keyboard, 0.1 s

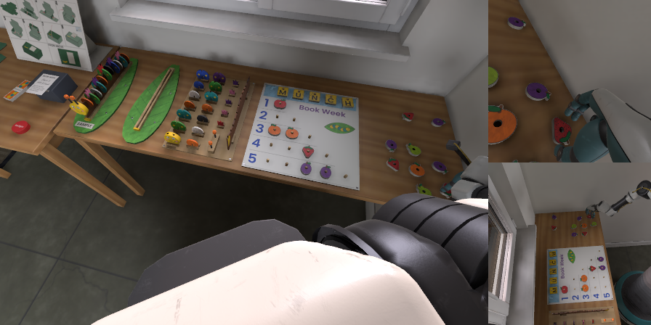R 692 698 302, 0 100 0, 94 0 34, 49, tips 15 15 125, 23 79 125, 6 78 125, -10 40 66, -21 39 60. Base. Camera 1497, 0 87 49, 100 0 0

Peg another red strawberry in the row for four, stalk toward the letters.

> d1 x1
